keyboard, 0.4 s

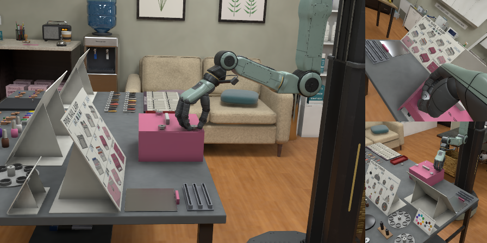R 58 442 1515, 0 100 0, -93 0 -38, 25, tips 23 34 148, 27 77 149, 6 80 150, -16 77 145. Base. Camera 577, 1 27 96, 100 -4 0

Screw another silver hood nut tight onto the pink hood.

> d1 q16 x22 thumb 2 23 -8 index 0 -14 -4 middle 0 -9 -2 ring 0 -1 0
